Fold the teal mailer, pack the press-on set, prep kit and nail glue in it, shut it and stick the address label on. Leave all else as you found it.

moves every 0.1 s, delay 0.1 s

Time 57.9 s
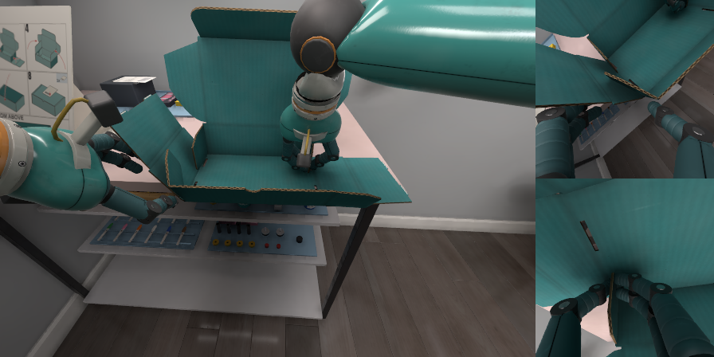C538 R517557335505591541402497519000t500478644i512493641m488494643e581505277 L459546307521570568565542437063t500541645i512460646m488460646e377508238 E500538

L511493503499509512500
L509493506500506509500i500501500e510494521
L506493510502501506500e510496516
L505493513503498503500e510500512
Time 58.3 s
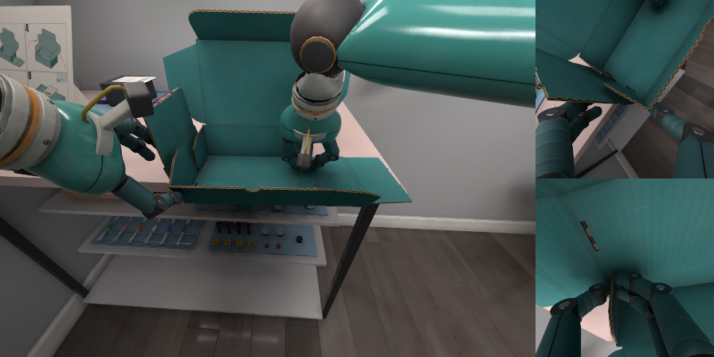C538 R517557335505591541402497519000t500478644i512493641m488494643e581505277 L463543308517574566550551430064t500541645i512460647m488460646e382506248 E500538

L504492514504497501500
L503494513504497501500
L503496510t500498500i500501499
hold
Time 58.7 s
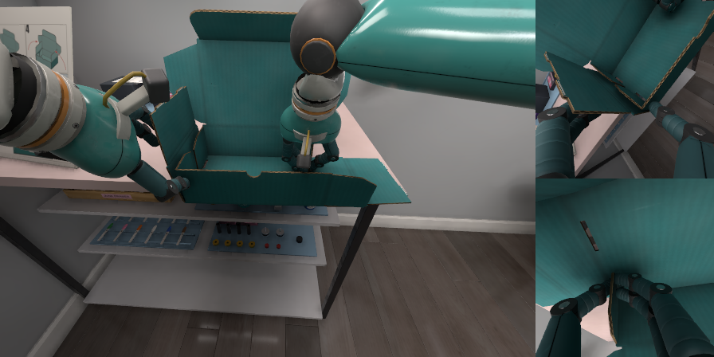C538 R517557335505591541402497519000t500478644i512493641m488494643e581505276 L464540313512570570551556435065t500542645i512460647m488460646e385506252 E500538

L500500503500499500500
Lt500497500
hold
L501501503500501500500i500499500
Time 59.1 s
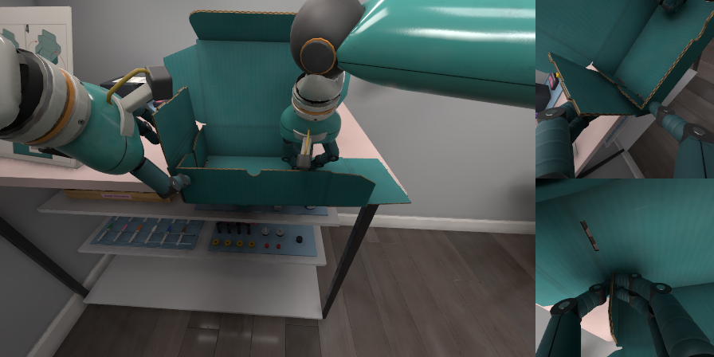C538 R517557335505591541402497519000t500478644i512493641m488494643e581505276 L465540313512570570551556435064t500542645i512461646m488460646e386506253 E500538

L502500504500505505500t500496500
L503499506500510510500
L504499507498513512500
L505499507496513512500
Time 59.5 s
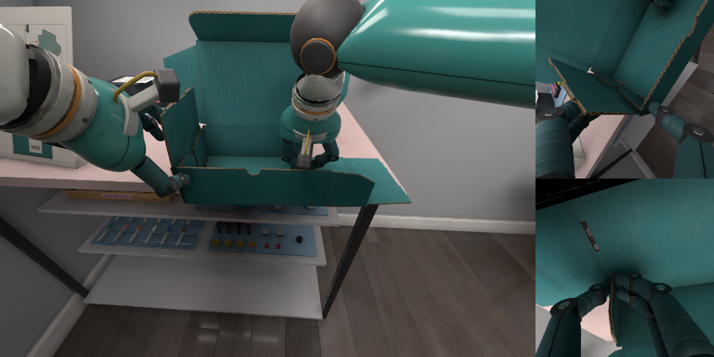C538 R517557335505591541402497519000t500478644i512493641m488494643e581505276 L466539315512572569539560430064t500541645i512461646m488460646e387504255 E500538

L505500506493512512500
L506501507491511512500t500496500
L506502507490511512500
L507504506488510511500e513484521
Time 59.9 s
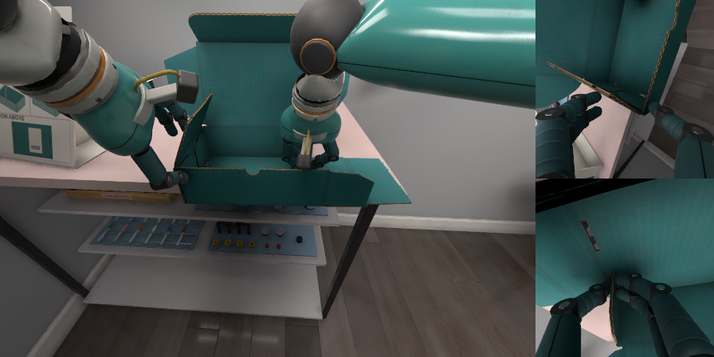C538 R517557335505591541402497519000t500478644i512493641m488494643e581505276 L468539316510580559516557420063t500541646i512460646m488460646e389498262 E500538

L507504505487508511500i500500501
L506505505486507510500
L505506505484506510500
L504507504483505510500t500498500
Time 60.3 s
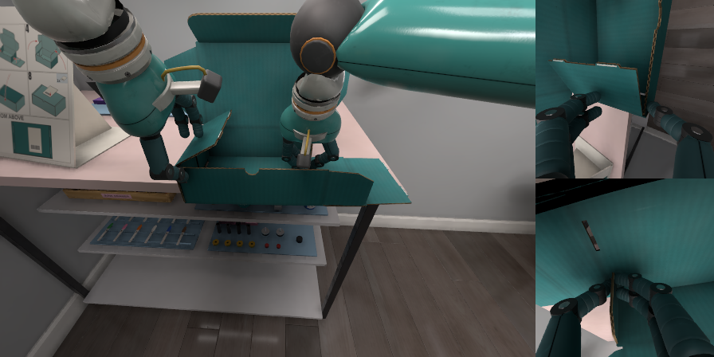C538 R517557335505591541402497519000t500478644i512494641m488494643e581505277 L470540317503590543498543410062t500540646i512459647m488460646e395492270 E500538

L502507503484506510500t500499500
L500506502486509509500i500501501
L498505500490517511500
L495504498494524512500t500501500
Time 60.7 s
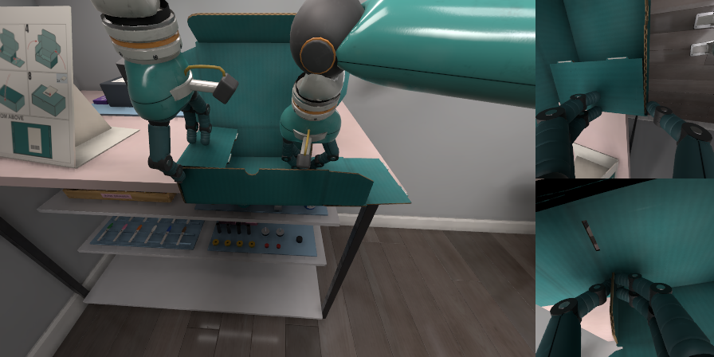C538 R517557335505591541402497519000t500478644i512494641m488494643e581505277 L470542318494597525482523404062t500539646i512458647m488460646e403488277 E500538

L493504498496527512500
L492503499498528510500i500506500
L493505501501528505500i500507499
L493506505505528500500t500501500i500508499e478493489
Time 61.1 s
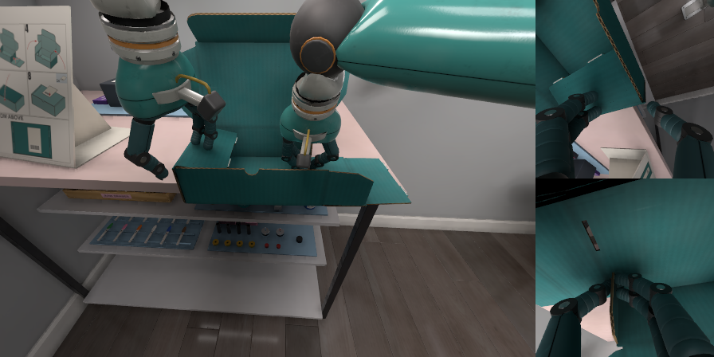C538 R517557335505591541402497519000t500479644i512494641m488494643e581505276 L468541317490596527443517419064t500540646i512456647m488460646e403484278 E500538

L493507507507529497500i500508499
L493507507507529496500
L493507508508528496500i500506500
L494507508508526496500
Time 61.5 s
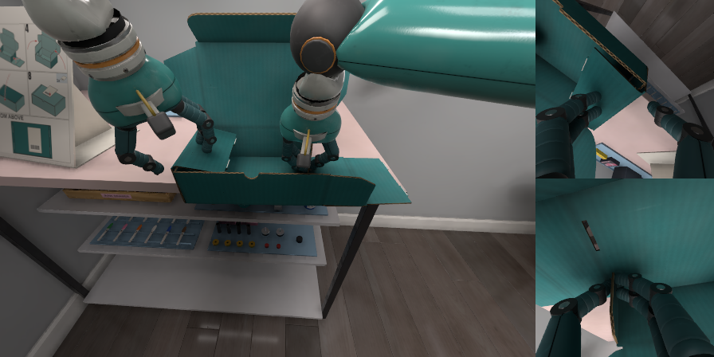C538 R517557335505591541402497519000t500479644i512494641m488494643e581505277 L466543320509592539417528452063t500540646i512460646m488460646e393482272 E500538

L496506505505517497500
hold
hold
L499503500499500501500
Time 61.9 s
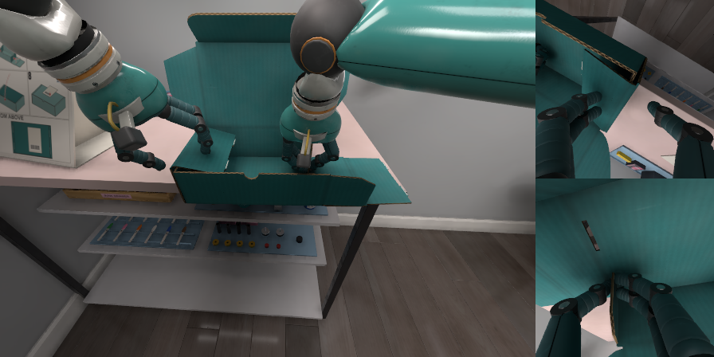C538 R517557335505591541402497519000t500479644i512494641m488494643e581505276 L465543322520588543411534471063t500540646i512461647m488460646e386481266 E500538

hold
Lt500496500i500503500m500504500
L500504501499501499500t500488500i500501500m500512500
L501504502t500488500m500512500
L501504502499501498500t500493500m500507500
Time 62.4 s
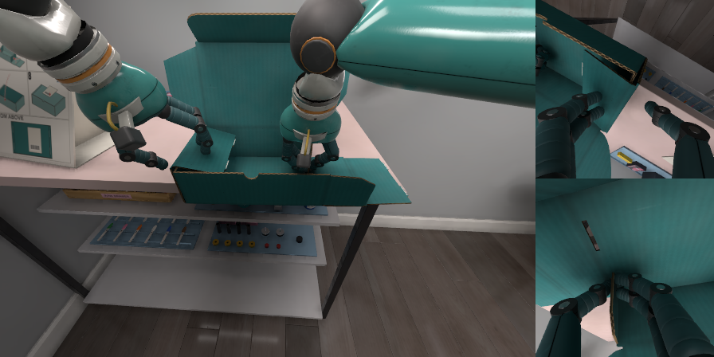C538 R517557335505591541402497519000t500478644i512494641m488494643e581505276 L465544322521588542411535472053t500534646i512461647m488466647e386481266 E500538

L502504502499501498500t500499499i500505500m500500499
L502504501499502498500m500498500
L502504501499502498500m500498500
L502504502500501498500
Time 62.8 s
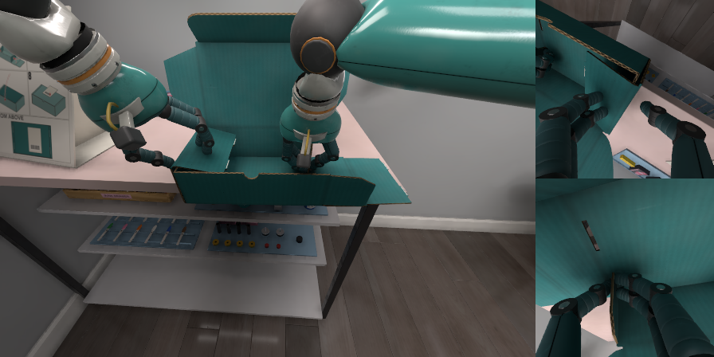C538 R517557335505591541402497519000t500479644i512494641m488494643e581505276 L466544322525587541411538474047t500530645i512463647m488469646e385482265 E500538

L502504502500501498500
L502503502499501497500
L502503502499502498500
L502504504500505501500
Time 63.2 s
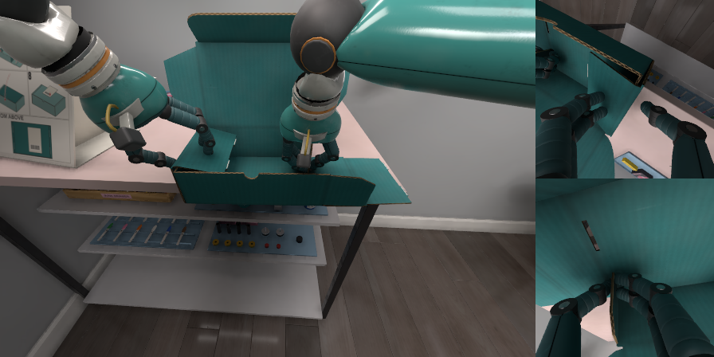C538 R517557335505591541402497519000t500478644i512494641m488494643e581505276 L467544323530586541412542476047t500531645i512465647m488468646e385482265 E500538

L502505506501509504500
L501507510502515508500
L501508513503519512500
L501510513503516516500
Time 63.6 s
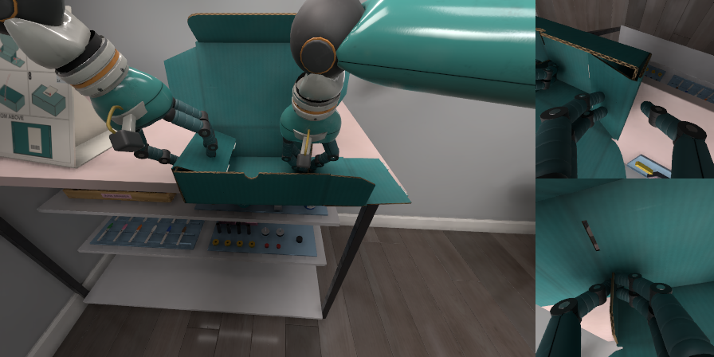C538 R517557335505591541402497519000t500479644i512494641m488494643e581505277 L468546325530587538407535493047t500531645i512464647m488468646e386481266 E500538

L501512511502511519500
L502515509500502521500t500496500i500506500m500504500
L503516507500495521500
L502511504501495515500t500496500
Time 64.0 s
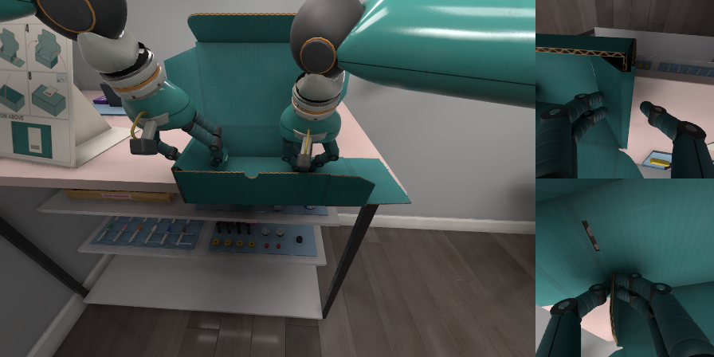C538 R517557335505591541402497519000t500479644i512494641m488494643e581505277 L468550329510592537401509504044t500529645i512465647m488470646e395480274 E500538

Lt500496499i500506499m500504499e511498507
L499502502500499501500t500496499i500506499m500504499
hold
Lt500498500i500506500m500504500
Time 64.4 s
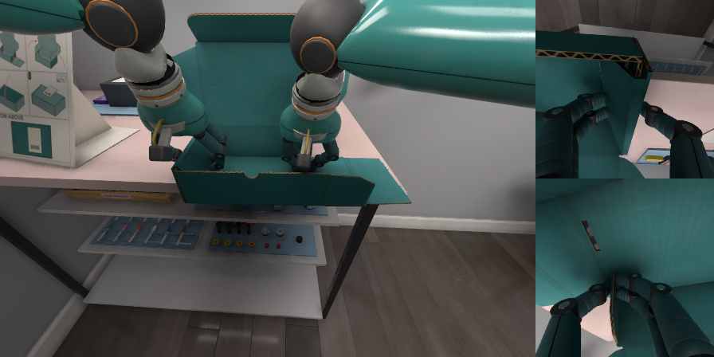C538 R517557335505591541402497519000t500479644i512494641m488494643e581505277 L469552329500593538400500501036t500524644i512469646m488473646e402481278 E500538

hold
L499501502t500498500
L496502501t500498500i500505499m500504500
L493503501501500500500t500498500i500506499
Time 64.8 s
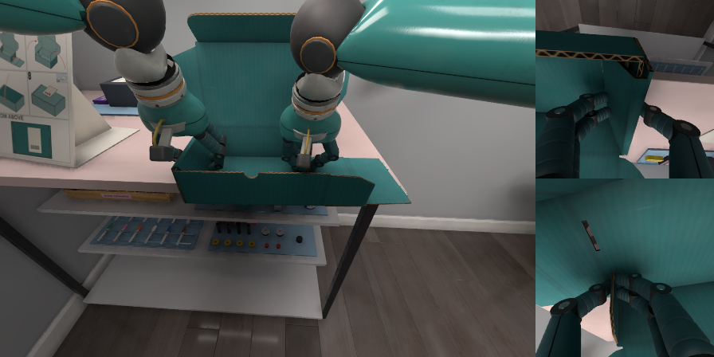C538 R517557335505591541402497519000t500479644i512494641m488494643e581505276 L468552329500593538400500501032t500522644i512471647m488474646e402481278 E500538

L491503501502500500500
L491503501t500498500i500506499m500505499
L492503501501499500500t500497500i500507499m500507499
L493503501t500496499i500509498m500508498
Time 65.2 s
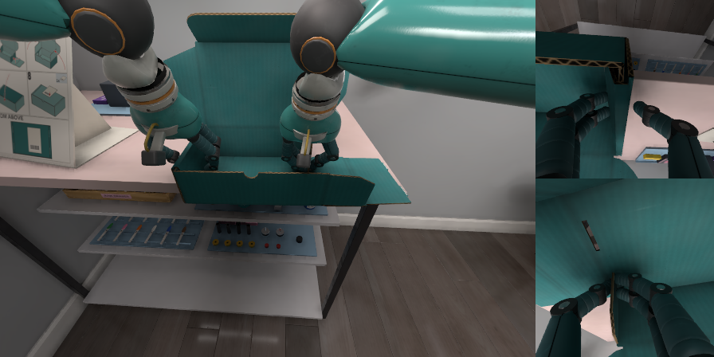C538 R517557335505591541402497519000t500479644i512494641m488494643e581505276 L466553329501592540400501501031t500520644i512470647m488473647e399481277 E500538

R502517498499500500500 L493503502t500496499m500510498
L494503502500500501500t500497499i500511498
Lt500497499m500511497
Lt500497499i500512498m500512497
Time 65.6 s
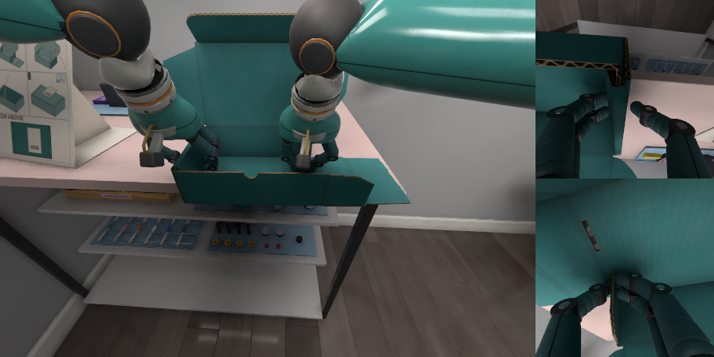C538 R517557335505591541402497519000t500479644i512494641m488494643e581505276 L466553329501591541400501501027t500516643i512470647m488473647e399481276 E500538

Lt500497499i500513497m500512497
Lt500497499m500513497
Lt500497499i500513497
Lt500497499i500514497m500514497
Lt500497499i500514497m500514496
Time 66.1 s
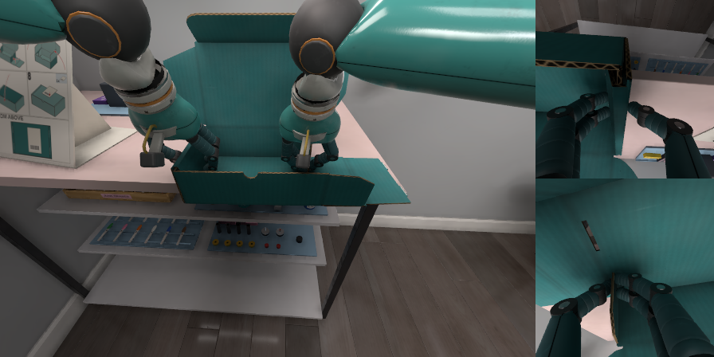C538 R517557335505591541402497519000t500479644i512494641m488494643e580505276 L466553329501591541400501501022t500512642i512471647m488474647e399481276 E500538

Lt500497499i500515497m500514496
L493502502t500497498i500515496m500515495
Li500515496
Lt500498499i500515496m500515496
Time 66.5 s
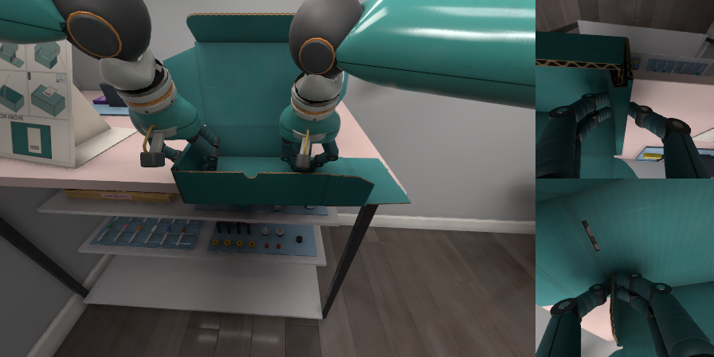C538 R517557335505591541402497519000t500479644i512494641m488494643e580505276 L466553329501591541400501501017t500508640i512473646m488476646e399481276 E500538

Lt500495498i500518495m500518495
Lt500494498i500518495m500518495
L494501501t500493498i500518495m500519495
R503517498 Lt500492497i500518495m500519494
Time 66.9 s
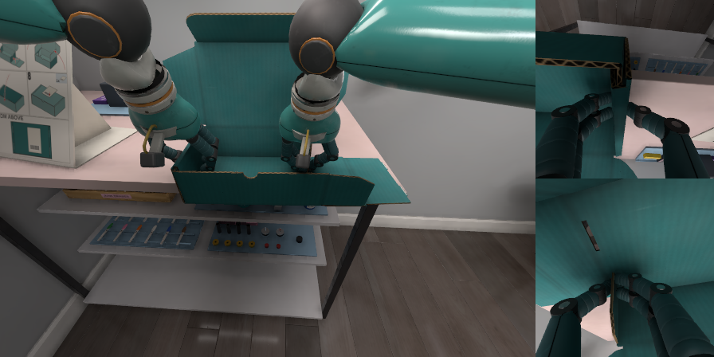C538 R517557335505591541402497519000t500479644i512494641m488494643e580505276 L466553329501591541400501501010t500506640i512478646m488479646e399481276 E500538

L495501502t500492497i500517495m500519494
Lt500491496i500515495m500518493
Lt500490495i500516495m500519493
Lt500489494i500517494m500520492
Lt500488494m500521492
L495501502t500488493i500518493
Lt500487492m500522491
Lt500486492i500519493m500523491
Li500520492m500523490
Lt500485491m500524490
hold
Lt500484490i500522491m500525489
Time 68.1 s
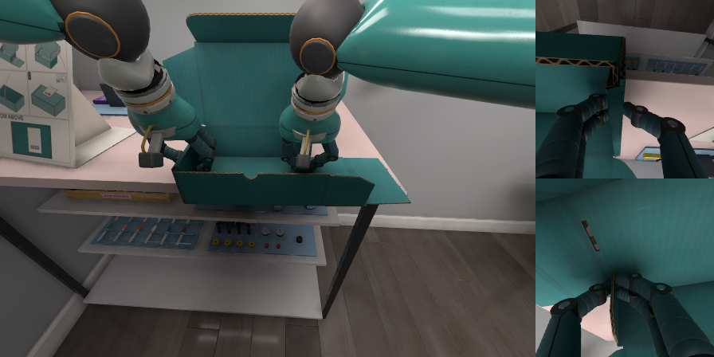C538 R517557335505591541402497519000t500479644i512494641m488494643e581505276 L466553329501591541400501501003t500503640i512483646m488483646e399481276 E500538

hold
Lt500483489i500523491m500526488
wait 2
L495502502t500482488i500523490m500527488
L495504502
L494507502
L494510502
L494513502
L494515502
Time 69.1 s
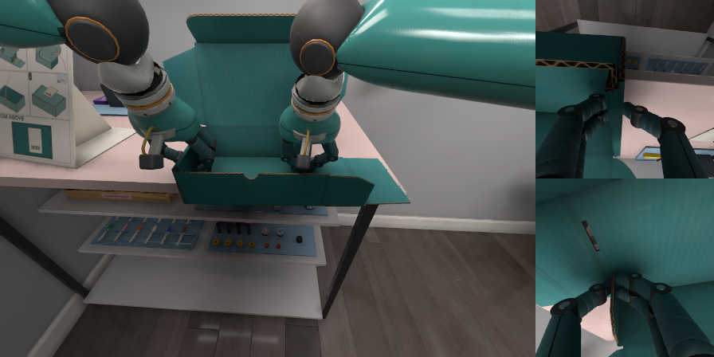C538 R517557335505591542402497519000t500479644i512494641m488494643e581505277 L466553329502591542400501502003t500503639i512483646m488483646e398481276 E500538

L494518502t500483489i500525489
L494519502
L494520501
hold
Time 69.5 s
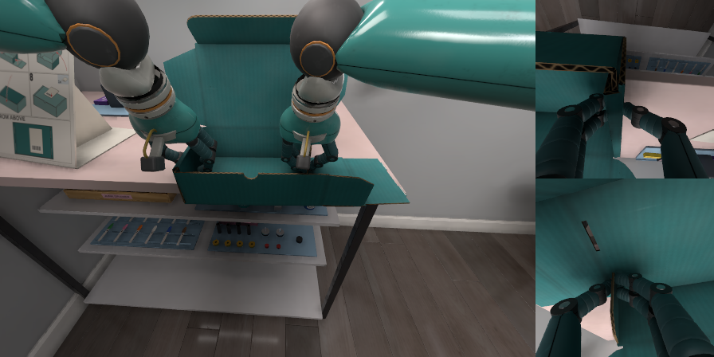C538 R517557336505591542402497519000t500479644i512494641m488494643e581505277 L466554330502591542400502502002t500503639i512484645m488483646e398482276 E500538

L493521501
hold
hold
hold
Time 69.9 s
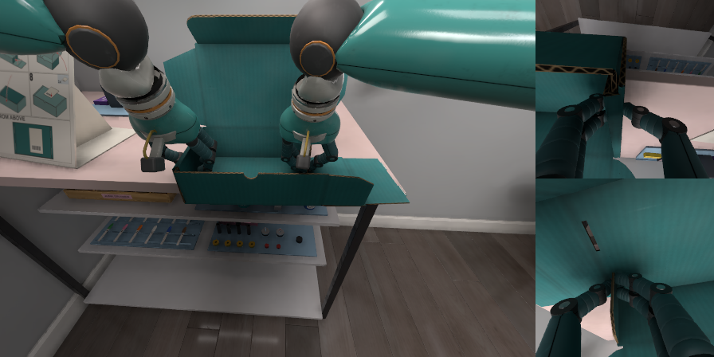C538 R517557336505591542402497518000t500479644i512494641m488494643e581505277 L466554330503590543400502502002t500503638i512484645m488484646e398482276 E500538

hold
L494517501t500488494i500517494m500519493
L494514501t500496499i500505499m500506499
L495512501t500501500i500499500m500499500
L496509501t500502500i500498500m500498500
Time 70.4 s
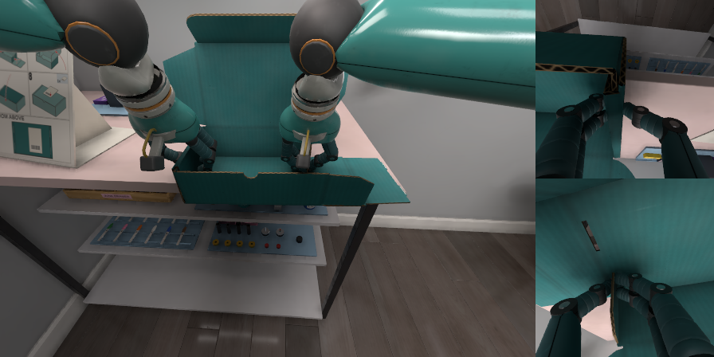C538 R517557335505591542402497519000t500479644i512494641m488494643e581505277 L466554329502591542400502501004t500504639i512482645m488482646e398482276 E500538

L497501501t500504500i500498500m500498500
L499495501t500506501i500498500m500498500
L500494501t500520505i500488500m500489500
L501494501500502501500t500525506i500482500m500483499
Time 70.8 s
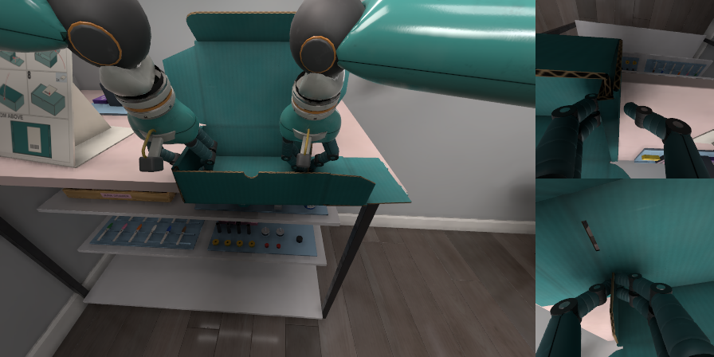C538 R517557335505591541402497519000t500479644i512494641m488494643e581505277 L465554329500591541400500501015t500509639i512477646m488477647e399482276 E500538

L501496501501506503500t500523505
L501498502502510504500t500514502i500494500m500494500
L500500502502512505500i500501500
L500500502502513506500t500504500
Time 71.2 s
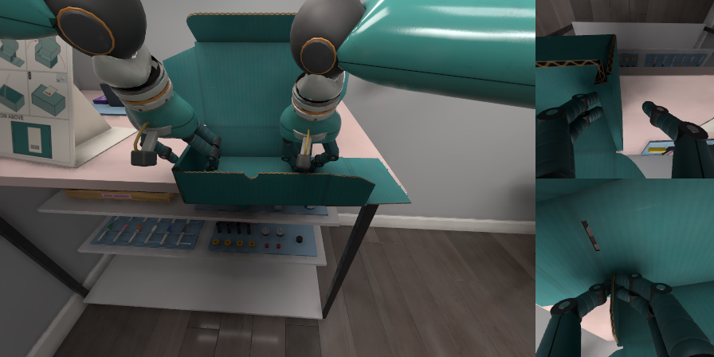C538 R517557335505591541402497519000t500479644i512494641m488494643e581505276 L465551329501590544401495511054t500534645i512462646m488463646e398480276 E500538

L501499502503513506500
L501498502503512507500m500501500
L501497503503511510500
L501495503503510512500
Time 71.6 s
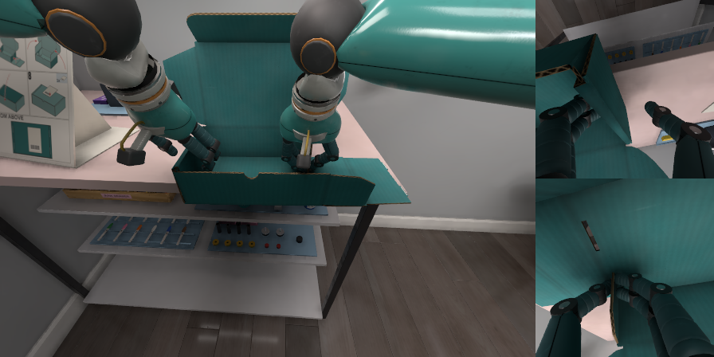C538 R517557335505591542402497519000t500479644i512494641m488494643e581505276 L465550330500588548405484529055t500537645i512464646m488464647e398478276 E500538

L502494502503509514500
L502493503503509515500
L502495503502510514500
L502496504502511514500
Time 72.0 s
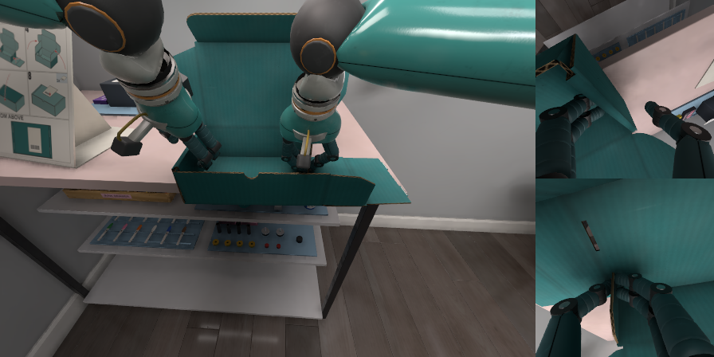C538 R517557335505591541402497519000t500479644i512494641m488494643e581505276 L466546331489584553416464540055t500537645i512464646m488464647e403474280 E500538

L503496504500513513500
L503497505498515513500
L503497505498516512500
L502498505498515511500i500503500e507488504
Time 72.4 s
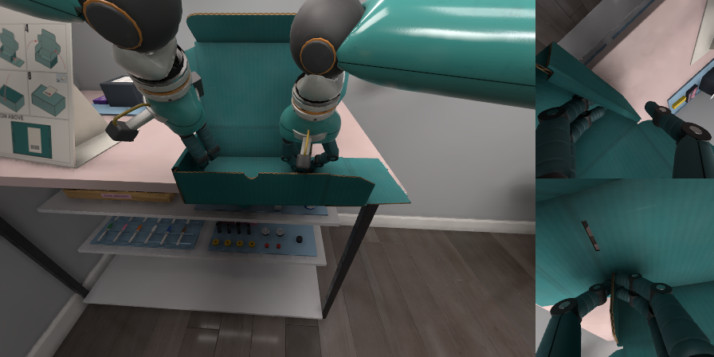C538 R517557335505591541402497519000t500479644i512494641m488494643e581505276 L467544332485581556435449556057t500537645i512461647m488464647e407471282 E500538

L501499504499509507500i500505500
Li500507500
Li500509500
Li500510499
L499501502499501501500i500511499
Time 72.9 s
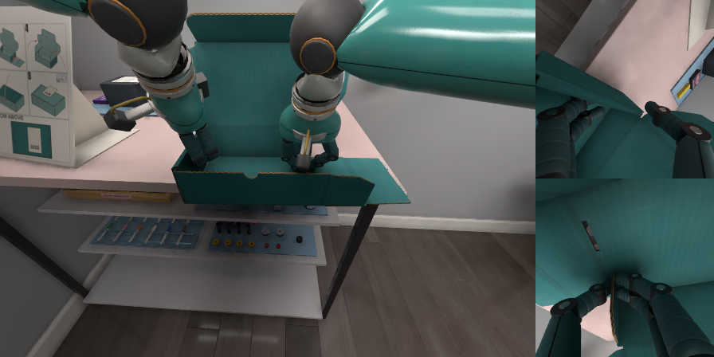C538 R517557335505591541402497519000t500479644i512494641m488494643e581505276 L468543333485581557446445563058t500537645i512459647m488464647e409467283 E500538

L499501502499507505500i500511499
L500501503498513508500i500512499
L500501503498515510500
L498502503498514509500i500514498
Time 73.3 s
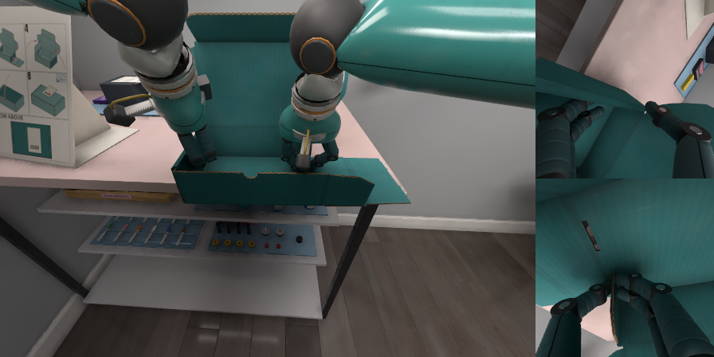C538 R517557335505591541402497519000t500479644i512494641m488494643e581505276 L469543333487580558459442571058t500537645i512460647m488464647e410466284 E500538

L496502502498509507500
L495501502499504505500i500515498
L495501502499502503500i500516498
L495501501i500516497
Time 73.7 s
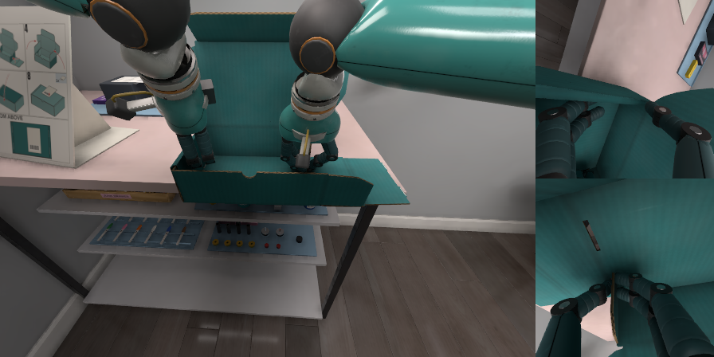C538 R516557335505591541402497519000t500479644i512494641m488494643e581505276 L470543333488580559471441575057t500537645i512461647m488464647e411465284 E500538

hold
L494501502i500515497
hold
hold
L494502502i500514497
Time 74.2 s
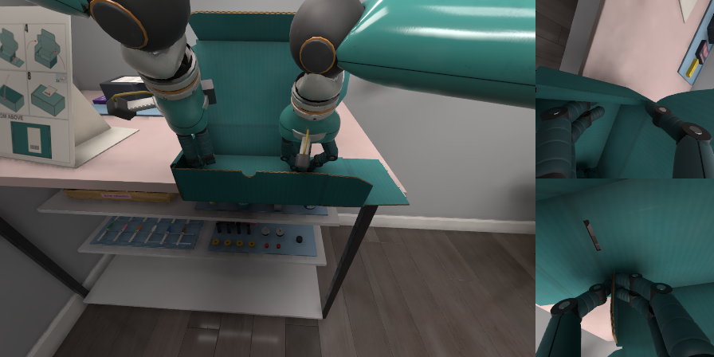C538 R516557335505591541402496519000t500479644i512494641m488494643e581505276 L470543333488580558472441576056t500537645i512464647m488464647e411465284 E500538

L494506502500501502500
L495510502500502502500
L495511501
R504517498 L494511502
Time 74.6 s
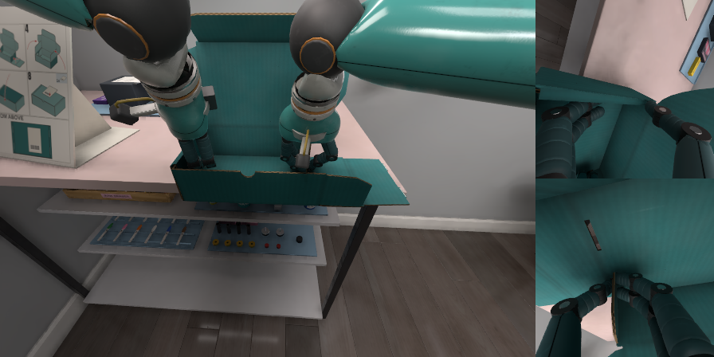C538 R516557335505591541402496519000t500479644i512494642m488495643e581505276 L471546333489580559474441576053t500537645i512469645m488464647e411466284 E500538

L493511503i500506499
L493512503499500501500i500504500
L493514503i500502501
L493516503t500497501i500500502
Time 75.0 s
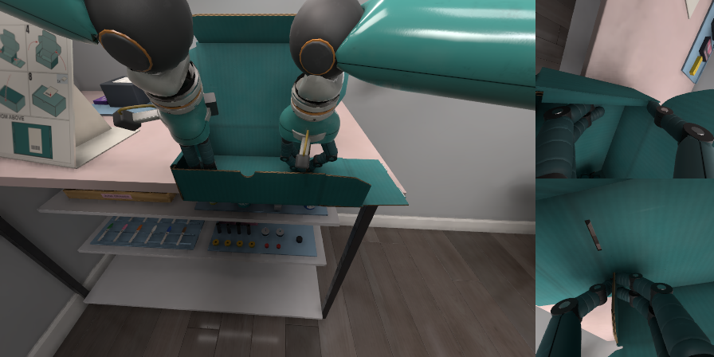C538 R516557335504591542402496519000t500479644i512495642m488495643e581505277 L471547333489580559474440576054t500540645i512473644m488464647e411467285 E500538

L492517503t500495501i500498503
L492518503t500494501i500495503
Lt500492501i500494502
Lt500491501i500493502
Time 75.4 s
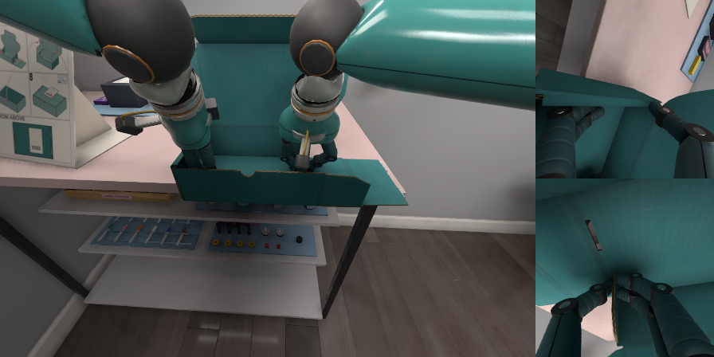C538 R516557336504591542402496519000t500479644i512495642m488495644e581505277 L471548333489578561475438575056t500542645i512472646m488464647e411468285 E500538

Lt500490501i500492501
Lt500489501i500492501
L493515503t500491501i500490501m500498500
L494510504t500490501i500491500
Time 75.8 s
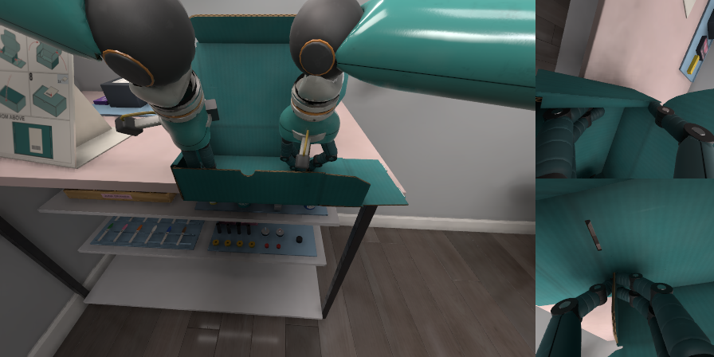C538 R516557336504591542402496519000t500479644i512495642m488495644e581505277 L471548333489578562475437574059t500541645i512466647m488464647e412469285 E500538

L495503505494498500500i500492500
L497497506494498499500
L498494506495497498500i500498500
L497493505496493495500i500501499
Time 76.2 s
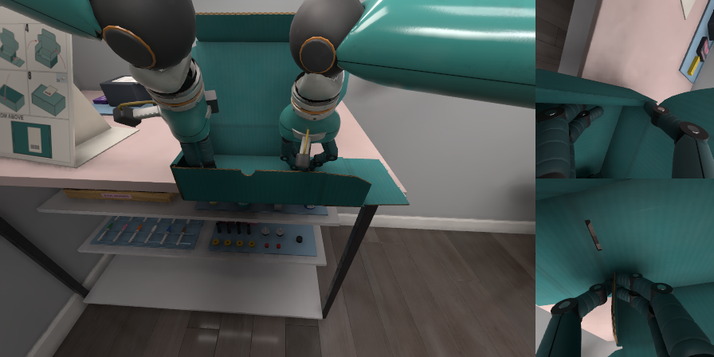C538 R517557335505591541402497519000t500479644i512494641m488495644e581505277 L470546334488580559475440576057t500534646i512457647m488462647e412467285 E500538

L496493503498488492500t500499500i500503499
L494497501500483489500t500504500i500504500
L493501500500480487500t500507500i500505500
L495502500500486490500
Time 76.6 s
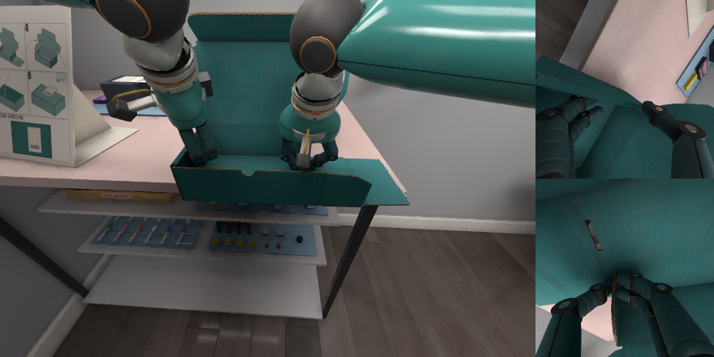C538 R517557335505591541402497519000t500479644i512494642m488495644e581505276 L468543334487582555453446569056t500533646i512459647m488462647e410466284 E500538

L498502501i500504500
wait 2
Li500503500
hold
L500503501i500504499
L500505500
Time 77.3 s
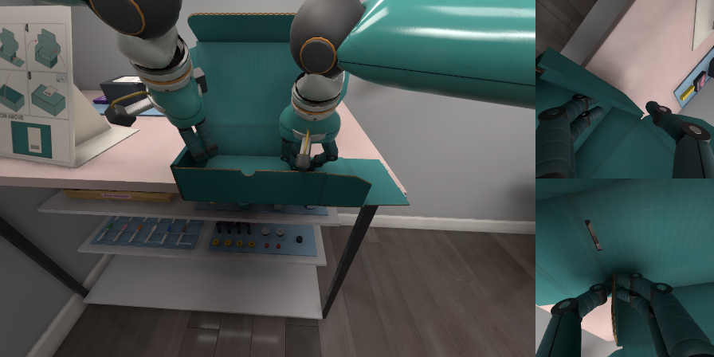C538 R517557335505591541402496519000t500479644i512494642m488495644e581505276 L467543334487583554444449565059t500538646i512461647m488462647e408468283 E500538

hold
hold
hold
L498507499498488491500t500495500i500500501m500505500
